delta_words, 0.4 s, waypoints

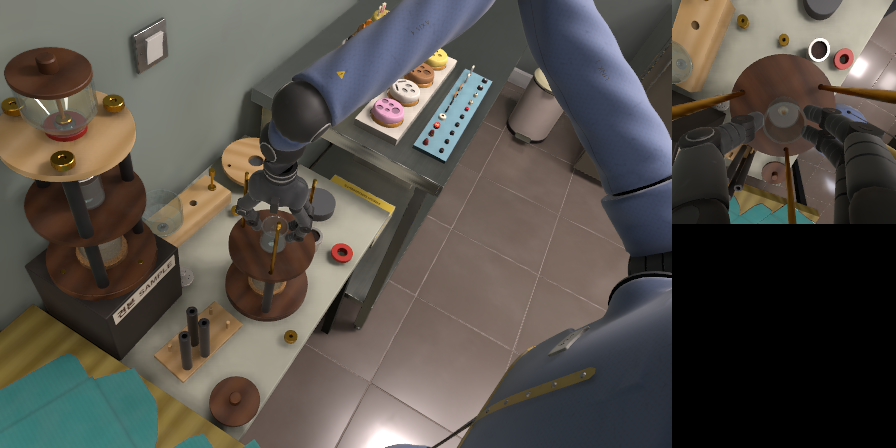R 27 841 652, 3 99 10, 99 -2 -10, 49, tips 0 -37 176, 15 34 178, -15 35 178. Camera 1816, 14 77 62, 98 -18 0

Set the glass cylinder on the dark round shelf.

R up 1 away 1 tipaway 0 open 10t500495500i500506500m500506500
